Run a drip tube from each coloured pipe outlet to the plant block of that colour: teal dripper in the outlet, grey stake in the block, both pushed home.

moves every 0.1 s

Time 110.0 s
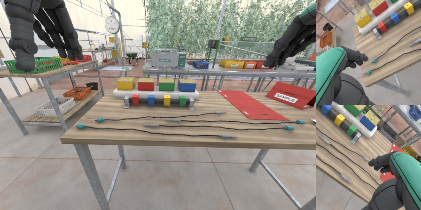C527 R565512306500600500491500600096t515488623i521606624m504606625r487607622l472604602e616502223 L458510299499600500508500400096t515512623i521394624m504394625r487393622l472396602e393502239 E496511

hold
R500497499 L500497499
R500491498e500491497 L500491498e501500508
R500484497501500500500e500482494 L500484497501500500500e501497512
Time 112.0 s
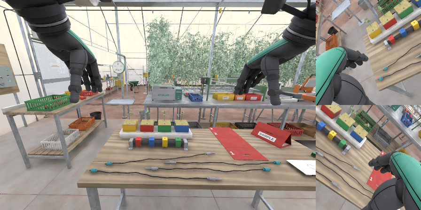C516 R563521328500600501491499600096t515488623i521606624m504606625r487607622l472604602e611504238 L456519322500600501508501400096t515512623i521394624m504394625r487393622l472396602e398525268 E496511

R500494501499500500500 Le504500506
L500499501
R500502501
hold
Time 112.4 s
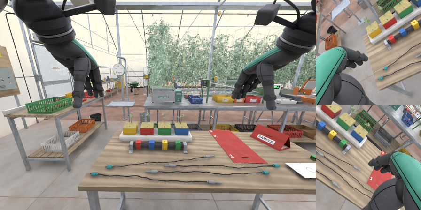C516 R563523330500600499491501600096t515488623i521606624m504606625r487607622l472604602e611503239 L456521323500600500508500400096t515512623i521394624m504394625r487393622l472396602e399528271 E496511

hold
hold
E495510
E483534
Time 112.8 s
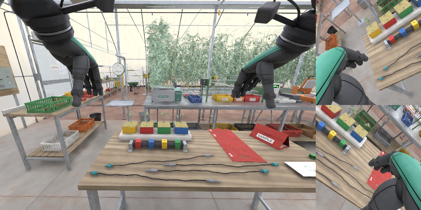C517 R562522330500600500490500599096t515488623i521606624m504606625r487607622l472604602e611503240 L455520322499600500509500400096t515512623i521394624m504394625r487393622l472396602e398527270 E495512

E468564
E457585
E458584
E469561
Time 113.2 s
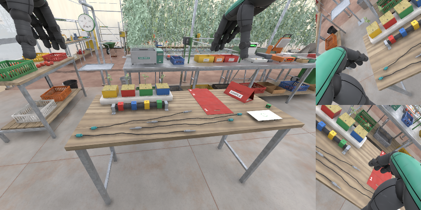C535 R544514339500600500474500597096t515488623i521606624m504606625r487607622l472604602e607494258 L440512314500600500525500403096t515512623i521394624m504394625r487393622l472396602e392519253 E486531

hold
hold
hold
hold
hold
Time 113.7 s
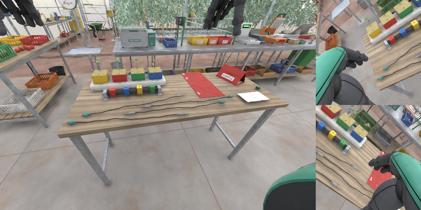C539 R539512341500600500470500595096t515488623i521606624m504606625r487607622l472604602e605492262 L436510312500600500529500404096t515512623i521394624m504394625r487393622l472396602e391517249 E484535

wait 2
Li499500500m500504500
R500499500 Li498500500m500524497r500516501l500505502
Li496500500m501550480r500543492l502529507
Li495500500m502553457r502561465l506557491
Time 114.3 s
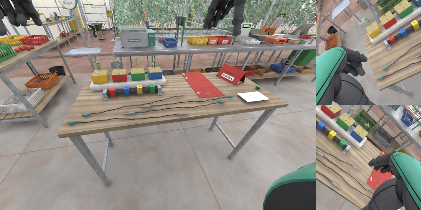C539 R539512341500600500470500595096t515488623i521606624m504606625r487607622l472604602e605492262 L436510312500600500529500404082t515512623i518395624m505436612r487428618l473417609e391517249 E484535

Lm502532458r503546448l507557463
Lm501511476r502519460l504530455
Lm500503492l500506469
Lm500501495r500500496l500500491
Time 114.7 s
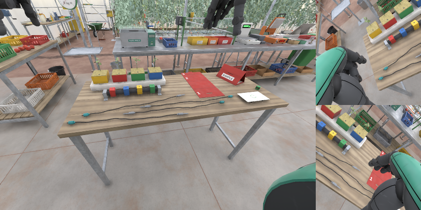C539 R539512341500600500470500595096t515488623i521606624m504606625r487607622l472604602e605492262 L436510312500600500529500404071t515512623i515396624m506457578r490460570l478461562e391517249 E484535

Lr500500496l501499496
Ri499500500m500496500 Lr500499497l501500498
Ri497500500m500476497r500484501l500495502 Lr500500498
Ri496500500m501450480r500456492l502471507 Lr500500499l500500499
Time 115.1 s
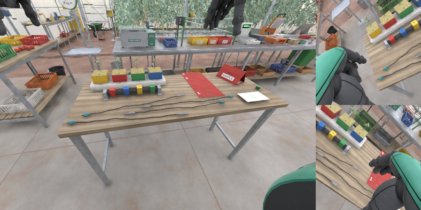C539 R539512341500600500470500595094t515488623i519606624m504588624r487595623l472600604e605492262 L436510312500600500529500404071t515512623i515396624m506457575r490460567l479462560e391517249 E484535

Ri496500500m502447456r502439465l506443491
Ri497500500m502468458r503455448l507443463
Rm501489476l504470455
Rl500494469
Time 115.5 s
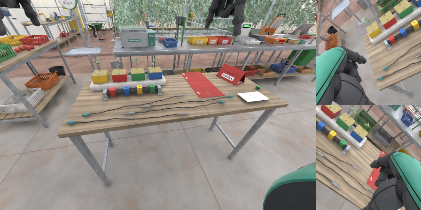C539 R539512341500600500470500595071t515488623i515604624m506544579r490540571l478538567e605492262 L436510312500600500529500404071t515512623i515396624m506457575r490460566l479461560e391517249 E484535

Rm500499495l500502489
Rr500501496l501501496
R503500501501501500500l501500498
R513500505502502500500r500500498
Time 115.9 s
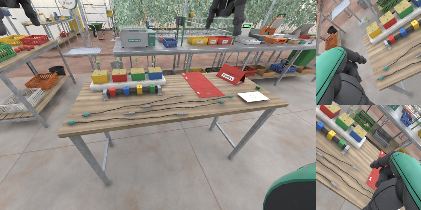C539 R540512342500600501471499596071t515488623i515604624m506543575r490540567l479539560e605492262 L436510312500600500529500404071t515512623i515396624m506457575r490460566l479461560e391517249 E484535

R528500510503504500500r500500499
R544502516505506500500
R558508520506508500500e521525493
R568516523506509499500e523532493
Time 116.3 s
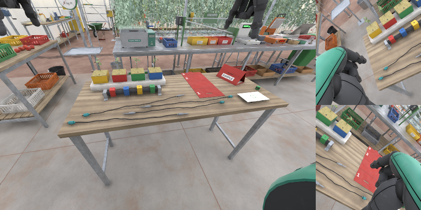C539 R560514349500600508480492598071t515488623i515604624m506543575r490540566l479539560e612500261 L436510312500600500529500404071t515512623i515396624m506457575r490460566l479461560e391517249 E484535

R572525524506509498500e523540496
R570536525505508496500e521548501
R562547527503506495500e517553507
R549556529501504493500
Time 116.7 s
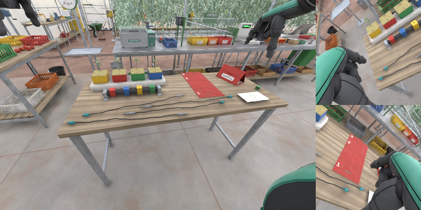C539 R588530361505599514489487599071t515488623i515604624m506543575r490540566l479539560e620520261 L436510312500600500529500404071t515512623i515396624m506457575r490460566l479461560e391517249 E484535

R531561531501501491500e504554520
R510561532501497489500e496555527
R489556534501493488500e488551532
R474547534501491486500e482540534
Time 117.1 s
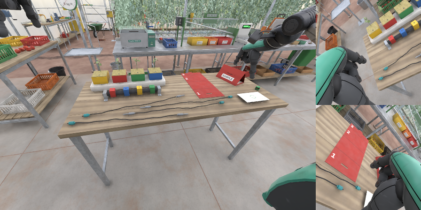C539 R591554375518597515482488598071t515488623i515604624m506543575r490540566l479539560e619542271 L436510312499600500529500404071t515512623i515396624m506457575r490460566l479461560e391517249 E484535

R461535533503489485500e477532536
R455523530504489485500e475524534
R453514526505489486500e475517530
R457506520505490487500e477510526
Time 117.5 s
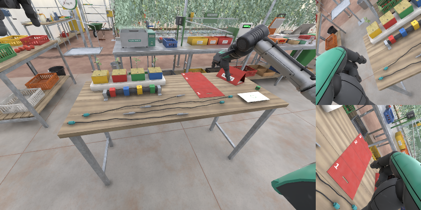C539 R574563387534591524465488593071t515488623i515604624m506543575r490540566l479539560e609552285 L436510312499600500529500404071t515512623i515396624m506457575r490460566l479461560e391517249 E484535

R465501514505492489500e482506519
R475500509504494493500e488504512
R486499505502497497500
R496499502501499499500
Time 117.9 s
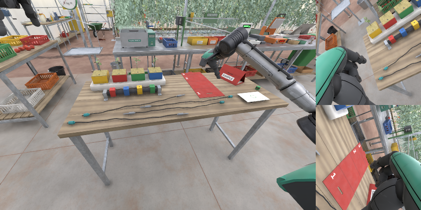C539 R565563390541586530458488590071t515488623i515604624m506543575r490540566l479539560e603554291 L436510312500600500529500404071t515512623i515396624m506457575r490460566l479461560e391517249 E484535

R500499500
hold
hold
R496505497500501499500t500504501i500496501 L494510504500500503500t500496501i500504501e495501494
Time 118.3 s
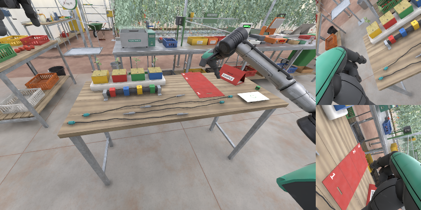C539 R565563390541586531458487590071t515488623i515604624m506543575r490540566l479539560e603554291 L436510312499600500529500404070t515512623i515397625m506457575r490460566l479461560e391517249 E484535

R492511495500502498500t500510501i500490501 L489522509499500505500t500490501i500510501e491499487
R488517493500503497500t500512501i500488500 L484534513498501508500t500488501i500511500e488499482
R486520492500503496500t500511499i500491498 L480540515498502509500t500489499i500508498e489502484
R485521491499504495500t500510494i500491490 L478543517498502510500t500490494i500509490e490509489
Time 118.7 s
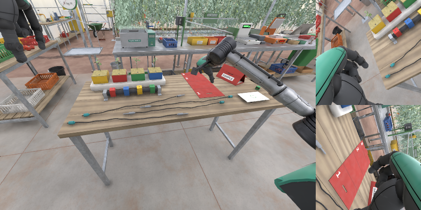C539 R560570387546584529461489591049t515503624i515589624m506543575r490540566l479539560e602556291 L428525318487599497527500404049t515497624i515411624m506457575r490460566l479461560e387517243 E484535

R484521491499504496500t500512487i501488482 L478544518498501510500t500488487i501512482e492513494
R484522492500504496500t501511484i501490485 L478545518498501510500t501489484i501510485
R485522492500504496500t501510488i501491492 L479544517498502510500t501490488i501509492
R485521491500504495500t501512494i501490499 L479544516498502510500t501489494i501508498
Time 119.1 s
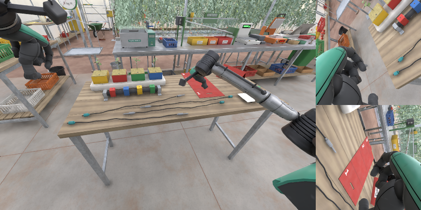C539 R554579383552581526466492594026t517517607i517574607m506543575r490540566l479539560e599560293 L419543325473596494524501403026t517483607i517426608m506457575r490460566l479461560e384523242 E484535

R485521491499504495500t500510498i500495500 L479544517499502510500t500493498i501506498m500500498r500500499l500500499
R484521491499503496500t500503500i500496500 L478544517499501510500t500499499i500501500m500500499l501500500
R485522491500503496500 L478545517498501511500t500499500i500501501
R485522491500504496500t500499500 L479545517498501511500m500500501l500500501
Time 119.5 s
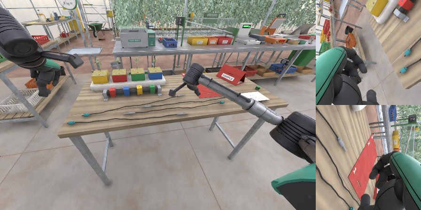C539 R548588379559578523470495595018t517523607i517568608m506543574r490540566l479539560e594565295 L409562332459591491523501403020t517478606i517430607m506457574r490460566l479461559e384530243 E484535

R485521491500504496500t500503500i500499500 L479544517498502510500t500497500
R485521491499504496500t500500499 L479544517498502510500t500491498i501509497m500500499l500500499
R484522491499504495500t500505498i501493498m500500498r500500498l500500499 L478544517498502510500t500499500i500501500m500499500l501500500
R484522492500504495500t501501500i500499500m500501500r499500500l500501500 L478545517499502510500m500500501r500500501
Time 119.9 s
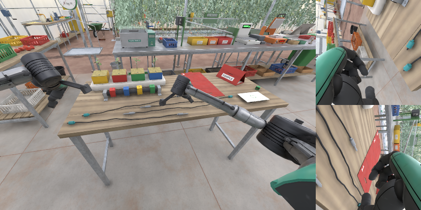C539 R542597376565574518476497597013t517526605i518565607m506543573r490540565l479539559e588569296 L399580339446584490520501402013t517473606i517433607m506456574r490460566l479461559e385537246 E484535

R485522492500503496500t501504500i501496499m500500499r500500499l500500499 L478545517499502510500i499496501m500500501
R486521492500503496500t500499501i499503501m500500501r500500501l500500501 L478545517498502510500e508514511
R487522492499504496500 L479544517498501511500i500499500e510513512
R491523494499504496500 L481545515499501510500e512516514
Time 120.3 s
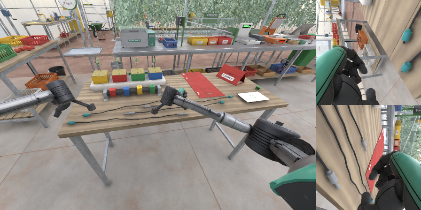C539 R537606372570570514481499598014t517526606i517567608m506543574r490540566l479539560e581574298 L390599346434574488518500402017t517476606i517431607m506456574r490460566l479461560e388543251 E484535

R495523497500503496500i500501500 L484545513499502510500e513518513
R498519499500503497500 L490538508499502508500
R498514500500502498500 L497528503499501506500
R500507500 L500516500
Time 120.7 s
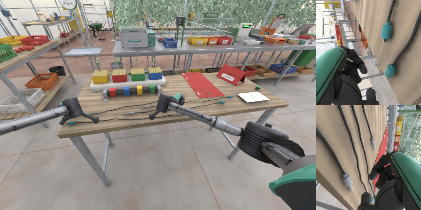C539 R536614372573567512484500599015t517526606i517567608m506543574r490540566l479539560e576577298 L386613349427567488516499401017t517476606i517431607m506456574r490460566l479461560e393550255 E484535

R500503499500500499500
hold
hold
R500499500
hold
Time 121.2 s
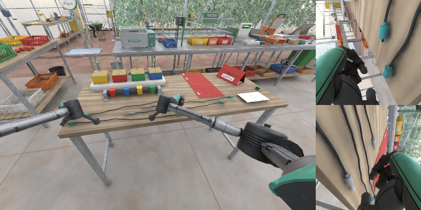C539 R536614372574567512484500599015t517526606i517567608m506543574r490540566l479539560e576577298 L386614349427567488516500401017t517476606i517431607m506456574r490460566l479461560e393551256 E484535

R500505501 L503505502500501500500
R498515501 L507514505501502500500
R497523501500500501500 L508522506
R498523501e496504499 L505523503500501500500
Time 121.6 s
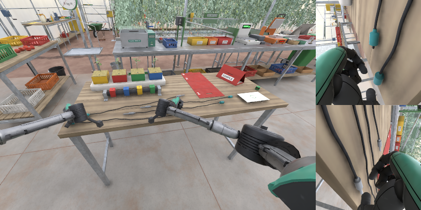C539 R535621372573567511485500599015t517526606i517567608m506543574r490540566l479539560e575579297 L388620351426567490514501401017t517476606i517431607m506456574r490460566l479461560e396554257 E484535

R499518501 L502519501
R500511500 L500513500
R500507499 L500508499
hold
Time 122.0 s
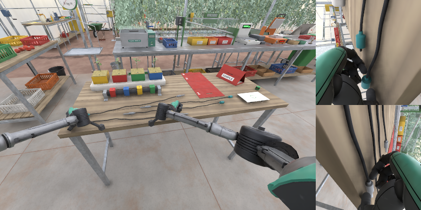C539 R535626372573567512485500599015t516526606i517567608m506543574r490540566l479539560e574580297 L388625351426567490513500401017t517476606i517431607m506456574r490460566l479461560e398557258 E484535

hold
hold
Rt501500500 L500501500
L500502500
Rt501501500
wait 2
R502500501t501505500i500495500 L498500500t501495500i500505500
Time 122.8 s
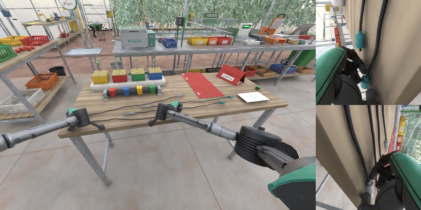C539 R535626372573567512484500599014t517526606i517568608m506543574r490540566l479539560e574580297 L388626351426567490513501401017t516476606i517431607m506456574r490460566l479461560e398557258 E484535

R504500501 L496500500
Ri501495500 L496500500i501505500
Ri500495500 Li501505500
Rt500501500i500495500
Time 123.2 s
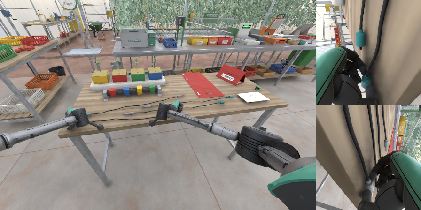C539 R536625373573567512484500599007t517531606i518562608m506543574r490540566l479539560e574580297 L387625351426567490513500401009t517471606i518436608m506457574r490460566l479461560e397557258 E484535

Rt500502500i501495500 Lt500498500i500505500
Rt500503500i501495500 Lt500497500i500505500
Ri500497500 L500500499t500497500i500505500
R500499499t501505497i501494496m500500499r500500499l500500499 L500498499t501495498i501505497m500500499r500500498l500500499
